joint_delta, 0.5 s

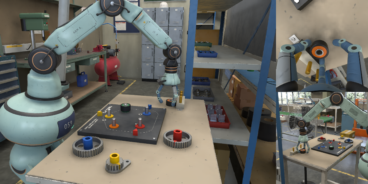R joints -22 38 86 -4 48 -95, 507 212 21, 0 0 -100, -49 87 0, 66, tips 0 -41 147, 36 20 147, -35 21 147. Torso joints 252. Base. Camera 573 -834 359, -21 94 -27, 98 22 0

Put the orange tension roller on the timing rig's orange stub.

R500500500500500500485t500505500i491495500m504498500 B500500500
